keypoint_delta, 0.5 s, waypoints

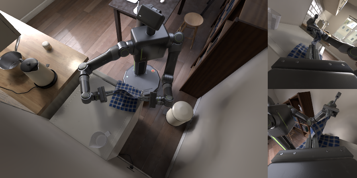R -126 962 394, 93 20 30, 28 13 -95, 2. L 53 954 343, -99 9 13, 8 -45 89, 3. Camera 1103, 1 92 40, 100 -1 0

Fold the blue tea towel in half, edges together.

R483540495517484457507490466 L490528471499512495502513506
